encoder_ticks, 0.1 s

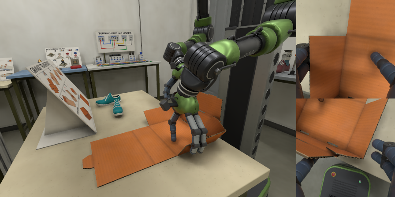R joints -10 -23 103 57 -66 55, 389 -58 871, 49 26 -83, 28 -95 -13, 88, tips 0 -54 145, 12 52 147, -12 52 147. L joints -10 12 68 28 -73 80, 548 118 812, 20 20 -96, -15 -96 -24, 84, tips 0 52 145, 12 -49 146, -12 -51 147. Torso joints 758. Base. Camera 843 359 1086, -55 -77 -34, -80 59 -5
1935,1792,3225,2697,1303,2676,88,0,-54,145,12,52,147,-12,52,147,1930,2179,2824,2363,1218,2962,84,0,52,145,12,-49,146,-12,-51,147,758,0,0,2048

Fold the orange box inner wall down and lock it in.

2024,1822,3109,2818,1251,2579,86,0,-51,145,12,52,147,-12,52,147,1924,2182,2807,2347,1231,2966,83,0,52,146,12,-47,147,-12,-49,147,757,0,0,2048
